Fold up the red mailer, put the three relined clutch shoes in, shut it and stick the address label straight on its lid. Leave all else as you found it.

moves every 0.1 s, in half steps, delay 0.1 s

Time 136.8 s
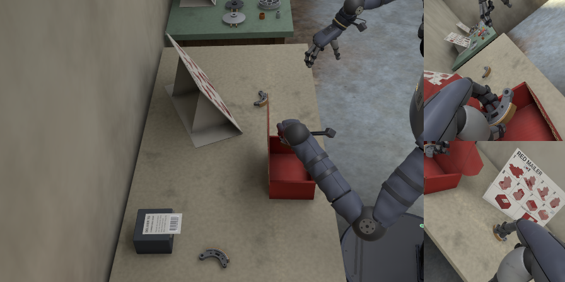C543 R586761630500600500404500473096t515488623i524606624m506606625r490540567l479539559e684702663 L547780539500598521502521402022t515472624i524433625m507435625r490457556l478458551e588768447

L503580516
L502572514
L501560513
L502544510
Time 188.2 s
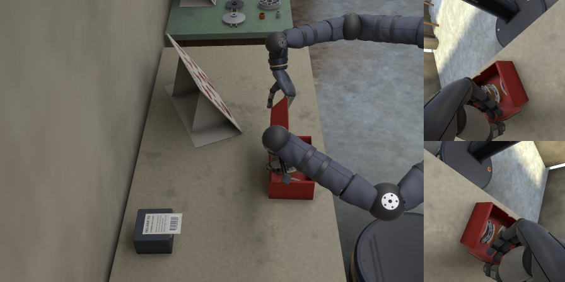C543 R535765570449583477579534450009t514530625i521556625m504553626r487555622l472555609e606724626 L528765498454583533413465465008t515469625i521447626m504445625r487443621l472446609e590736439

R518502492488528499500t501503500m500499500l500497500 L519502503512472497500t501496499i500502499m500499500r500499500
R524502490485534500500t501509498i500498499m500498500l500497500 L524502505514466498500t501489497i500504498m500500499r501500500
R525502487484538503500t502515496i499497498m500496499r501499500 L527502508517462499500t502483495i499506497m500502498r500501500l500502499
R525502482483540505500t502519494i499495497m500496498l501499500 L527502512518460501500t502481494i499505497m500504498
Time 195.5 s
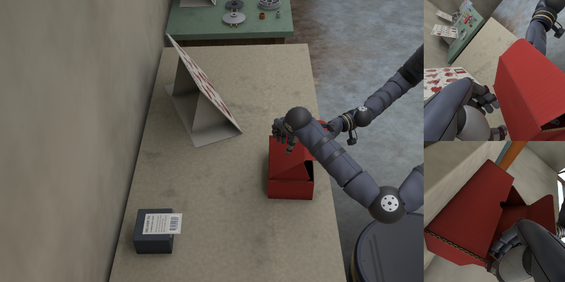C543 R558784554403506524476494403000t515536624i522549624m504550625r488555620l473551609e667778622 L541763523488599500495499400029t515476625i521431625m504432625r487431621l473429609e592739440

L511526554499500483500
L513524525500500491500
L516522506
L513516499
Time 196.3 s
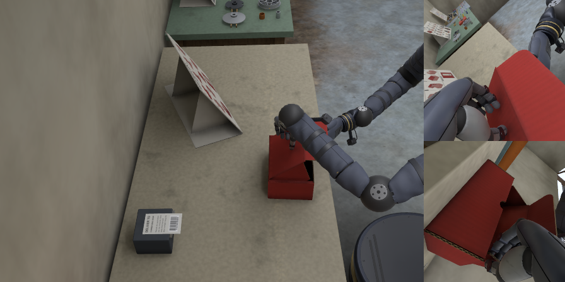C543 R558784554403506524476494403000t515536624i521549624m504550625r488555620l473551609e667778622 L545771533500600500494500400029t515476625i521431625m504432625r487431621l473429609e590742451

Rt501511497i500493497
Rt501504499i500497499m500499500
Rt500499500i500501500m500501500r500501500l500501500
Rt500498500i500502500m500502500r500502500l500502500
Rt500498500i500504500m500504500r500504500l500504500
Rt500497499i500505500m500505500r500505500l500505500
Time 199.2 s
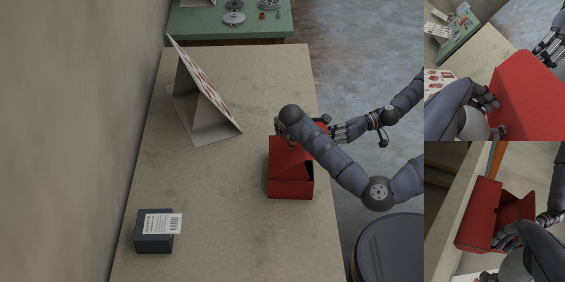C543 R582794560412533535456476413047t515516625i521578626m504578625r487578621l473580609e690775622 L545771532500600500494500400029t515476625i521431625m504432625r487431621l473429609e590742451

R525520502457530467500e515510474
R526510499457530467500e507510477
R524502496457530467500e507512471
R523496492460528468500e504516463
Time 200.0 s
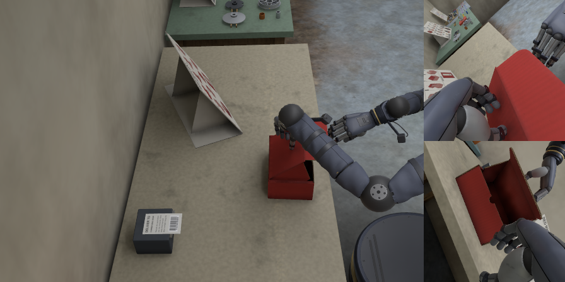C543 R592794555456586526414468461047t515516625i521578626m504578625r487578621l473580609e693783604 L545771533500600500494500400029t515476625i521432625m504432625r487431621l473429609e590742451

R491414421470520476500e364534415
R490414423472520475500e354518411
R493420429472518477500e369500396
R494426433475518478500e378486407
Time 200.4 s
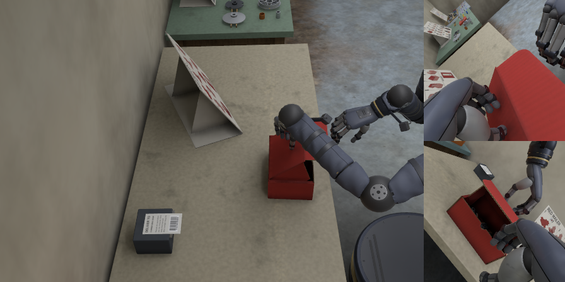C543 R591776538475596510405477481047t515516625i521578626m504578625r487578621l473580609e669790583 L545771533500600500494500400029t515476625i521431625m504432625r487431621l473429609e590742451

R496442447481514482500e398478438
R498460466486510489500e428478466
R500482485e466488487
Re488496497
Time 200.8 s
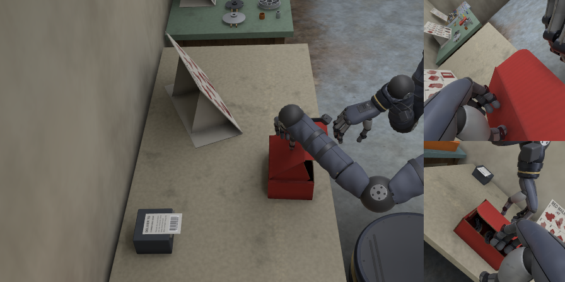C543 R590765527486599499401486492047t515516625i521578626m504578625r487578621l473580609e648786569 L545771532500600500494500400029t515476625i521431625m504432625r487431621l473429609e590742451

hold
Li500499501
R498500501
R488502499e487496510 L501502502
R478504499500502500500e470492522 L501504502500502500500
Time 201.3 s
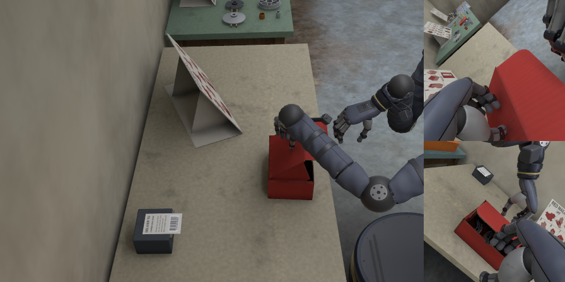C543 R590765527486599499401486492047t515516625i521578626m504578625r487578621l473580609e647786569 L545770532500600500494500400029t515476625i521432626m504432625r487431621l473429609e590742451

R473504499e468490523 Li500499500
R476506500e477492521 L501504502
R484520498e490498533
R493536499500500504500e511506539 Li500498500
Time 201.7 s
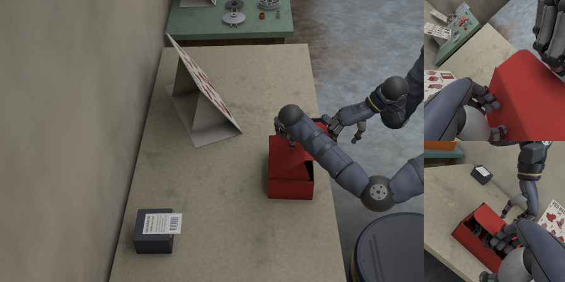C543 R585766526486599499401486493047t515516625i521578626m504578625r487578621l473580609e641784573 L545771533500600501493501400029t515476625i521432626m504432625r487431621l473429609e590742451

R496540502500500509500
R496536502499500512500
R494534501499500512500 L498498501
R492530501499500513500 L496496502i501498500
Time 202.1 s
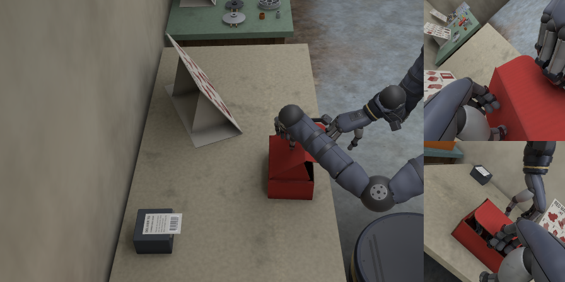C543 R584774526481598499402481493046t515516625i521578626m504577625r487578621l473580609e645786581 L545771533500600500493500400029t515476625i521432625m504432625r487431621l473429609e590742451

R488528503498500514500m500502500 L496496500
R486526502498500514500 L496496500i500501500
R481526502499500513500r500501501 L494496501
R479526503499500513500m500503501r500502501 L495496502
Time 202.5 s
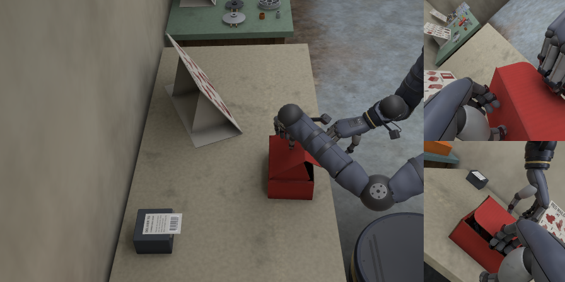C543 R581780527471596498405470494046t515516625i521578626m504577625r487577621l473580609e651787588 L545770533500600500493500400030t515476625i521430625m504432625r487431621l473429609e590742452

R477524503498500514500 L496496500
R475522502498500514500 L496496500
R473520503499500513500r500502500 L496496500
R473520503499500513500e512500512 L496496502
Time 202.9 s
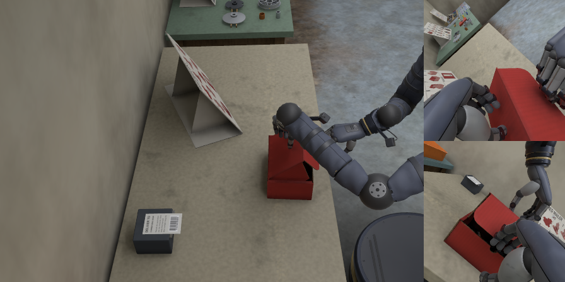C543 R576784527461592497408461494047t515516625i521578626m504578625r488577622l473580609e654787592 L544769533500600500493500400029t515476625i521431625m504432625r487431621l473429609e589741452

R475520502499500513500m499502500r500502500e517502508
R480518500499500513500 L500502500
R488512499500500509500
hold
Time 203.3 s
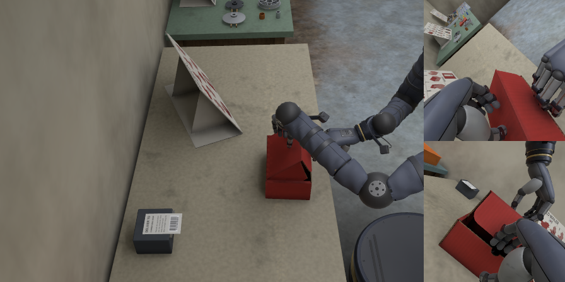C543 R571788528451587497413451494047t515516625i521578626m504578625r488578622l473580609e657787594 L543769533500600500493500400029t515476625i521431625m504432625r487431621l473429609e589741453

hold
hold
R487504501499498503500m501500500 L494502501
R477508503499500507500 L490504502
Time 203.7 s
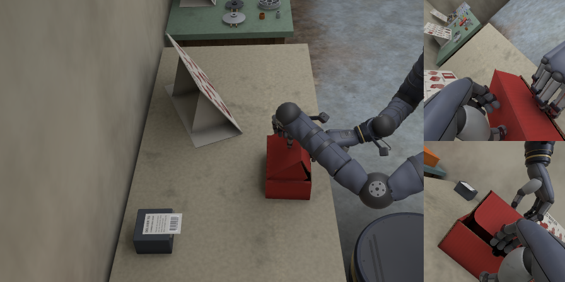C543 R571789527450587497414450494047t515516625i521578626m503579625r487579622l473580609e657787595 L543769533500600500493500400029t515476625i521431625m504432625r487431621l473429609e589741453

R482506504r500501499 L496508502
L506512499
Rr500499500 L513514499
L514516498
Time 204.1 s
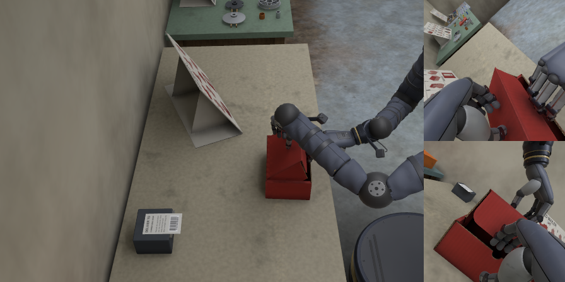C543 R568790528447585497415447495046t515516625i521578626m504577625r488579621l473580609e657787595 L543770533500600501493501400029t515476625i521431625m504432625r487431621l473429609e589741453

L514518498
L514520498
Rm499504501 L514522498
L514522498
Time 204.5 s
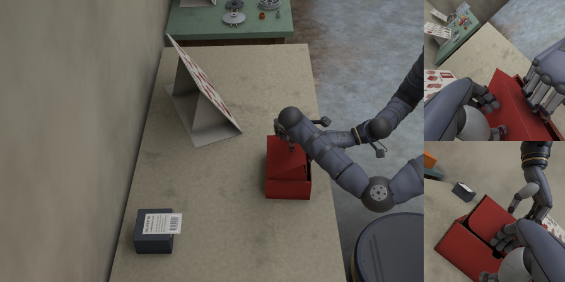C543 R568790528447585497415447495045t515516625i521578626m504575625r488578622l473580609e657787595 L545773533499600501494501400029t515476625i520431625m504432625r487431621l473429609e591744451

R502498499m499506501 L513522499497502499500i501499500
R506496499 L512522497i502499500
R516492497m500507501 L512524497
R525490498 L512526497
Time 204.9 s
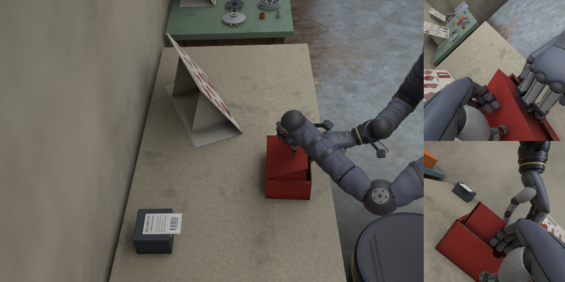C543 R569790528447585497415447495045t515516625i521578626m504575625r488578622l473580609e658787595 L547777533499600500493500400029t515476625i520431625m504432625r487431621l473429609e592746450

R535490495m500507501 L513528499
R546488495m500499500 L511528500
R550486493m500497499 L508526499
R546484495m500496499e522502501 L506524499e504506494
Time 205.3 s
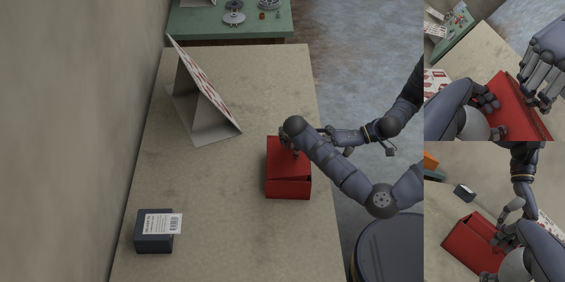C543 R576788527447585497415447495049t515516625i521578626m504582626r488578622l473580609e662788595 L549782533500600500493500400029t515476625i522431625m504432625r487431621l473429609e593748450

R527490497 L504526500
L502524499
R500500500 L500518500i500500501
L500510500i499500500
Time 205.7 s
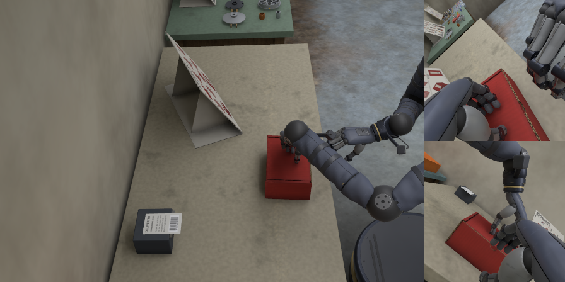C543 R582786526447585497415447494047t515516625i521578626m504578625r488578622l473580609e665788595 L550787532500600500493500400029t515475625i522431625m504432625r487431621l473429609e595750449

L500508500
Li499500500
hold
Lt501499499
Lm500499501
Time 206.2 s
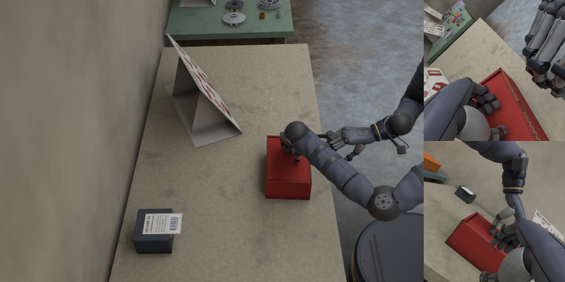C543 R582785526447585497415447494047t515516625i521578626m504578625r488578622l473580609e665788595 L550787533500600500493500400029t515476625i521431625m504432625r487431621l473429609e595750449

hold
R499500503500498500500 L499504498
R495494513503492497500 L499490498t500500501
R486484528505484491500 L498472496m500498501
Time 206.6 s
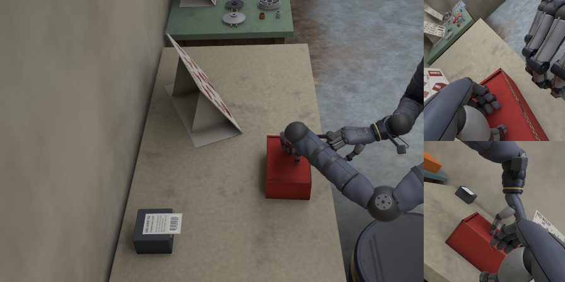C543 R582785527448585496415448493047t515516625i521578626m504578625r488578622l473580609e665788595 L550787532500600500493500400028t515475624i521431626m504432625r487431621l473429609e595750449

R478470549508472483500 L494448487500494500500m500499500
R472460565512462477500 L493434475500488500500
R470456572516456476500e412428613 L491436454500482500500m500501500
R470456570515454474500 L489448435500476500500m500501500
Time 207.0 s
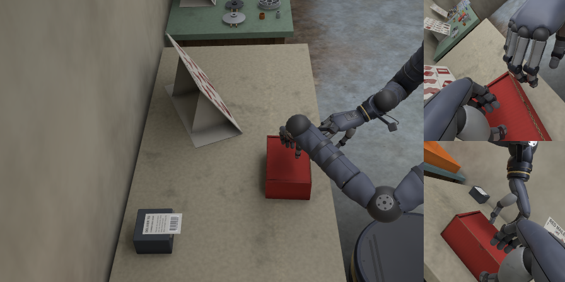C543 R577779538460591493413460470047t515516625i521578626m504578625r488578622l473580609e655782609 L549776529499600500498500400029t515475625i521431626m504430626r487431621l473429609e593747446

R470456570514454472500 L485458421500470500500
R469454573516454471500e444408581 L484462413500466500500
R469452573516454471500e451416559 L483464407500464500500
R469454573514454472500e453422542 L483466407500464500500
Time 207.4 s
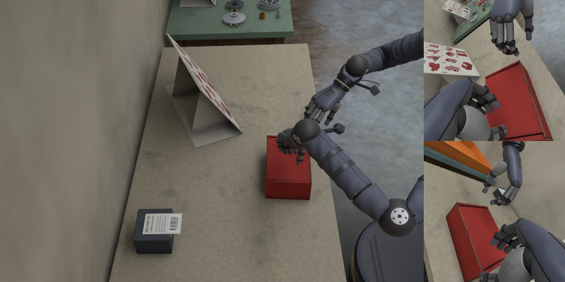C543 R571769554481598494423482439047t515516625i521578626m504578625r488578622l473580609e639763631 L546767511499600500522500402029t515475625i521431626m504431626r487431621l473429609e597743433

R471456568513456475500e458436529 L484468415499468498500
R479466551509466481500 L487476436499476498500
R487478530505478487500 L491484460500484500500
R495492513 L499494483500492500500
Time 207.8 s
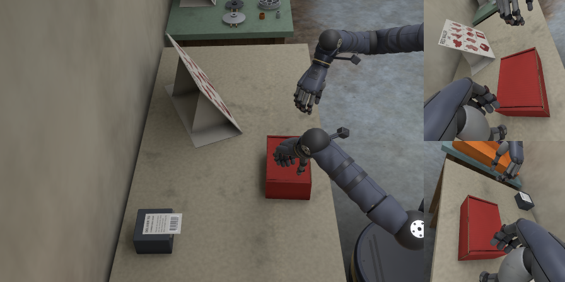C543 R566761566498600500442499419047t515516625i521578626m504578625r488578622l473580609e630749637 L543761495500600500542500409029t515475625i521431626m504431626r487431621l473429609e603740421

R500498504 L500498496
L500500500
hold
B502500499
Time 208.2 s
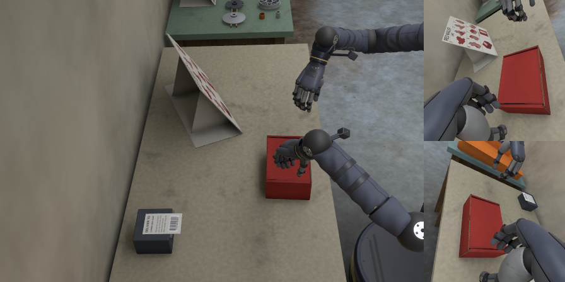C543 R566760568500600500444500417047t515516625i521578626m504578625r488578622l473580609e629748637 L543761494500600500544500410029t515475625i521431626m504431626r487431621l473429609e604740419

B511500492
B526500481
B541499468
L489506505 B551498459
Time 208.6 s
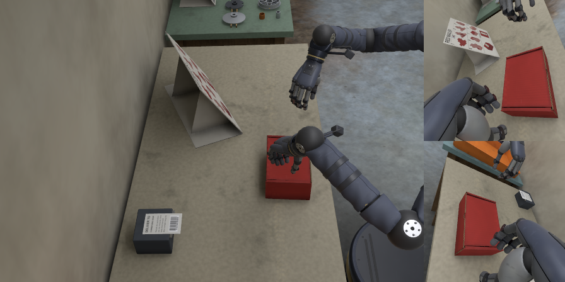C543 R561760571499600500441500419047t515516625i521578626m504578625r488578622l473580609e626748638 L536760498499600500541501409029t515475625i521431626m504431626r487431621l473429609e597740421

R492506506 B555497457
L500500504 B552498461
B543498469
B529499478
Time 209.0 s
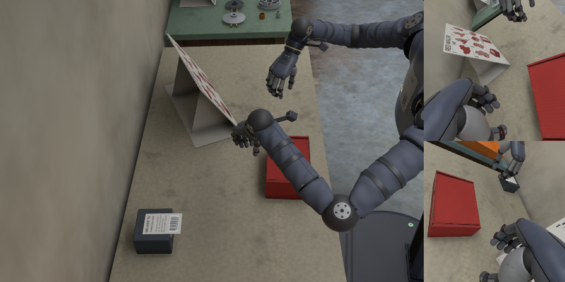C543 R544761589500600500432500427047t515516625i521578626m504578625r488578622l473580609e618748647 L510761520500600500530500405029t515475625i521431626m504431626r487431621l473429609e563740435

B514499489
R507496495 L507496495
hold
hold
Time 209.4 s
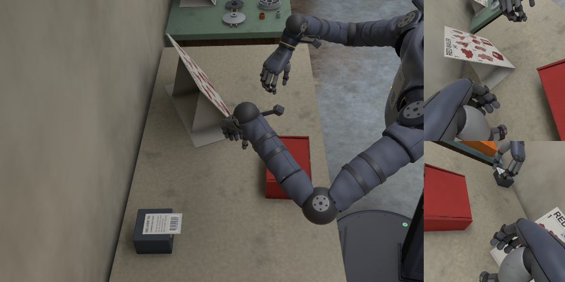C543 R541761594500600500430500429047t515516625i521578626m504578625r488578622l473580609e616748650 L505761525500600500527500404029t515475625i521431626m504431626r487431621l473429609e552740441

hold
hold
hold
hold
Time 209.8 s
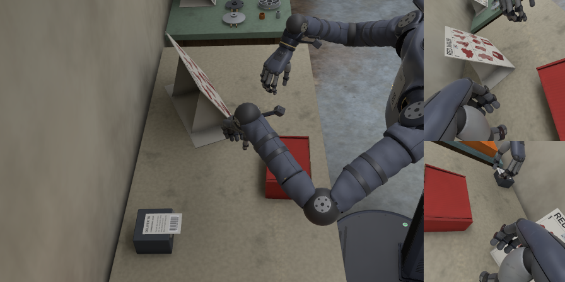C543 R541761593500600500430500429047t515516625i521578626m504578625r488578622l473580609e616748650 L505761525500600500527500404029t515475625i521431626m504431626r487431621l473429609e552740441

R500498489500496500500t500503500i500496500m500497500r500497500l500498500 L495504489504494505500t500503500i500498500m500498500r500497500l500498500 B500500500
R496500482502492499500t500510500i500494500m500490500r500490500l500490500 L488512477508488509500t500507500i500494500m500494500r500493500l500494500
R495502474504488498500t500505500i500494500m500495500r500495500l500490500 L476524460514480518500l500494500
R495500469504486498500t500504500i500494500m500495500r500495500l500497500 L468530446519472524500
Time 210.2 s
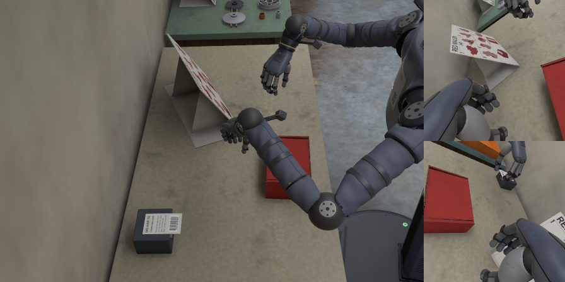C543 R541761591500600501433501426036t515522625i521573626m504572625r488572622l473574610e614748649 L504762522495600504533505406037t515479625i521427626m504427626r487426621l473425609e555741437

R495500459504482498500i500498500m500499500r500497500l500498500 L465536435524464531500
R493500449504478498500t500506499i500497499m500498500 L463538431526460534500
R490500443504474498500t500503500i500498500m500498500 L461540432529458535500
R489500441505474498500t500504499i500496500 L459540433530458537500
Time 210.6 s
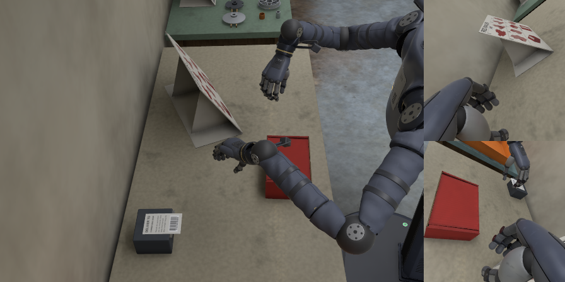C543 R539761581501600504444504417028t515526624i521568625m504569625r488568622l473571610e606748645 L495770508469594516552531421041t515482625i521425626m504425626r487424621l473422609e569745423

R489502439505472498500t500509498i500493499m500497499 L460540434530458537500
R490500439505472498500t499500500i501500500m500499500 L461540436530458537500
R490500439505472498500i500503500 L459542437530456537500
R491502440505472498500 L458546433528456538500
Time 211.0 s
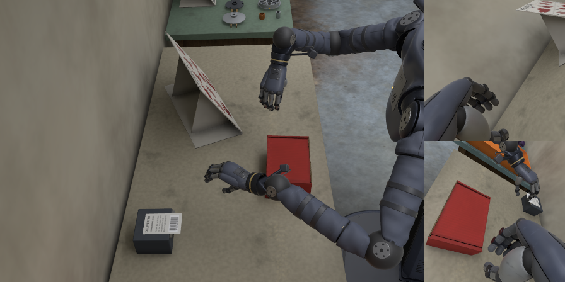C543 R537761568502600509463509408021t515530624i521565625m504567625r488568622l473570610e595747636 L485777495440577522560562448041t515482625i521425626m504425626r487424621l473422609e587758420

R490502443504474498500 L458548433527456536500
R490500448504476498500 L458548435528456534500
R492500458504480498500 L461546441524460531500
R494500467502486499500 L463542451521466528500
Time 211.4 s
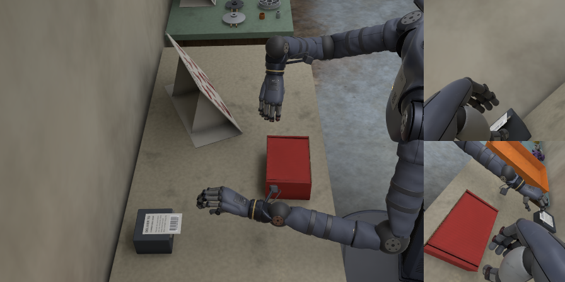C543 R535761556502599512481513403025t515527624i521568625m504567625r488568622l473570610e586745626 L476785480417554513551584481041t515482625i521425626m504425626r487424621l473422609e604782445

R498502475502490499500 L471530465518474521500
R497500479502490499500 L480520478513482514500
R499500487 L489510490
L497502497501496502500
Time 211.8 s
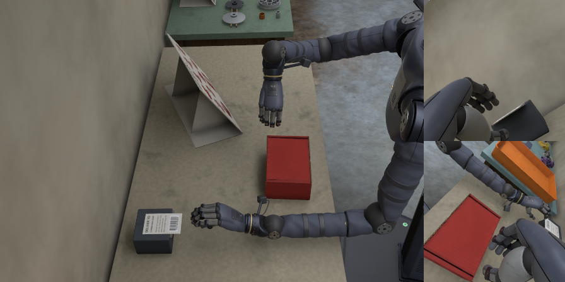C543 R534761551501599514489514402025t515527624i521568625m504567625r488568622l473570610e582744621 L470791472409541504541591498041t515482625i521425626m504425626r487424621l473422609e603788465

hold
hold
hold
hold
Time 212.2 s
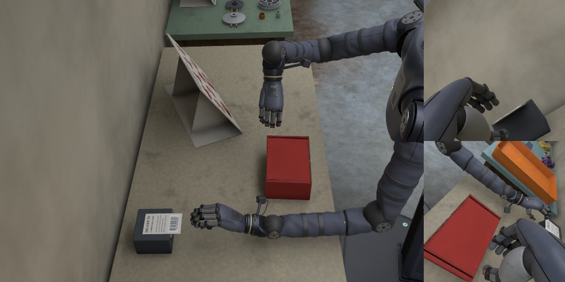C543 R534761551501599514489514402026t515527624i521568625m504567625r488568622l473570610e582744620 L470791472409541503541591498041t515482625i521425626m504425626r487424621l473422609e602788467

L485502500t500493500i500506500m500506500r500504500l500505500
L469504503
L460504502t500494500i500506500m500506500r500504500l500505500
R498500501 L457504501t500495500i500506500m500506500r500504500l500505500
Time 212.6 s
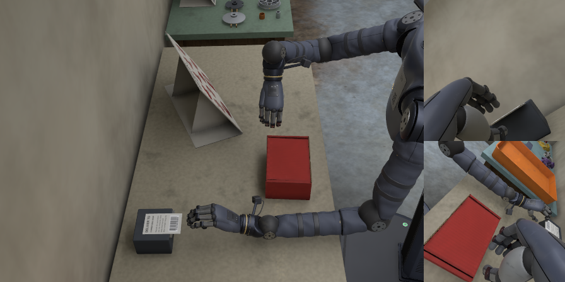C543 R534761551501599514489514402026t515527624i521568625m504567625r488568622l473570610e582744620 L466791472409540503540591498030t515476625i521430626m504431626r487428621l473427609e599787467

L458502503t500495500i500506500m500506500r500504500l500505500
L461500502t500495500i500506500m500506500r500504500l500505500
L468500501t500495500i500506500m500506500r500504500l500505500
L476500500t499495500i500506500m500506500r500504500l500505500
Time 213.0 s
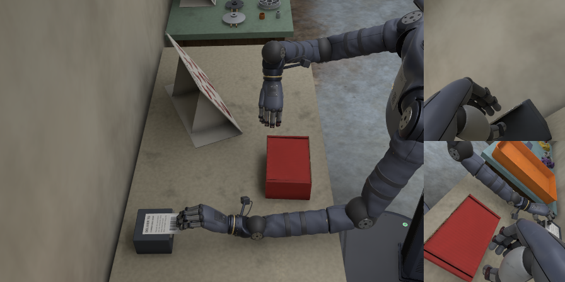C543 R534761551501599514489514402026t515527624i521568625m504567625r488568622l473570610e582744620 L457792472409541503540591498017t516470625i521438626m504438626r487432621l473433609e589784468

L487500501t499495500i500506500m500506500r500504500l500505500
Lt500495500i500507500m500506500r500504500l500505500
Lt500494499i500507499m500506499r500504500l500505500
Lt500494499m500505499r500504500l500505500
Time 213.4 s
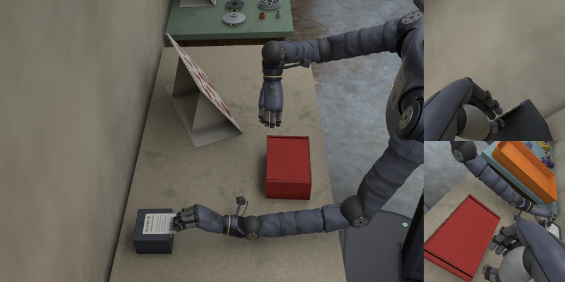C543 R534761551501599514489514402026t515527624i521568625m504567625r488568622l473570610e582744620 L454792472409541503541591498003t515464625i521446626m504445626r487438621l473439609e586782469

Lt500498500i500502500m500501500r500505500l500505500
Lt501495498i500504499m500502499r500512500l500509500
Lt501490496i499507497m500504498r500512500
L500500500t501486495i499509496m501505497
